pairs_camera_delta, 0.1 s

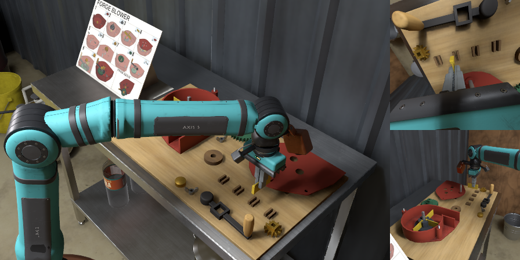R 181 145 1198, 1 78 62, -66 -47 59, 2. Base. Camera 959, 0 -78 -63

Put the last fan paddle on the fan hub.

position x=-25 y=-45 z=+42 rotation rx=+0.3 ry=+0.0 rz=+0.0 grip=-2 | base forward=+0 left=+0 turn_left=+0.0
